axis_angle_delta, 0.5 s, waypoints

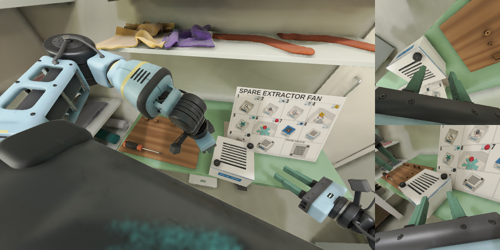R 389 -193 1001, 55 75 -37, 80 -60 0, 40. L 378 77 1027, 31 -21 -93, 64 77 4, 50. Base. Camera 114 32 1419, 61 27 -74, 41 -91 0

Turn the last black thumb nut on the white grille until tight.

done
